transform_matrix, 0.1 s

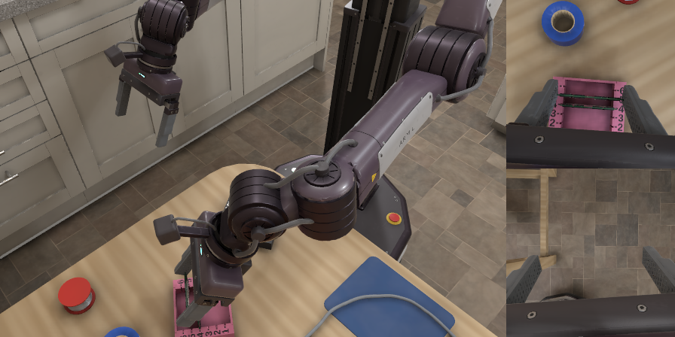R 477 -234 68, 41 -11 -91, -12 -99 7, 110. L 698 66 66, 34 -37 -86, -73 -69 0, 69. Camera 892 326 662, -55 -39 -74, -57 82 -1
right matrix: 0.906 -0.117 0.406 0.477 -0.078 -0.991 -0.112 -0.234 0.415 0.069 -0.907 0.068; gripper: 0.110
left matrix: 0.594 -0.727 0.344 0.698 -0.627 -0.686 -0.369 0.066 0.504 0.003 -0.863 0.066; gripper: 0.069

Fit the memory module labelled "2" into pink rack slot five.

right matrix: 0.906 -0.117 0.406 0.477 -0.079 -0.991 -0.111 -0.234 0.415 0.069 -0.907 0.068
left matrix: 0.595 -0.726 0.344 0.698 -0.626 -0.687 -0.369 0.066 0.504 0.004 -0.863 0.061; gripper: 0.064
